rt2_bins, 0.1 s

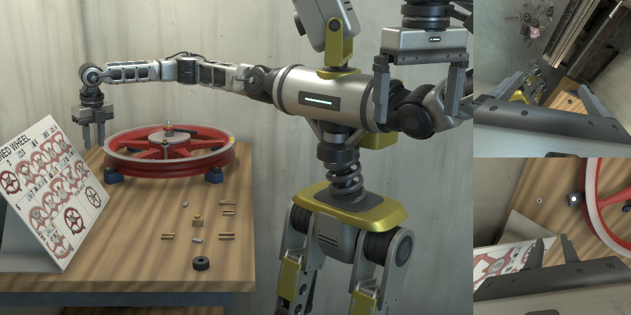R 333 -653 167, 0 -10 -100, -100 0 0, 33. L 340 350 433, 0 0 -100, 89 -46 0, 110. Base. Camera 1047 701 616, -66 -68 -32, -72 70 -1

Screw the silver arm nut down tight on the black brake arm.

0 124 112 119 121 127 153 178 128 128 128 128 128 128 0 128 128 128
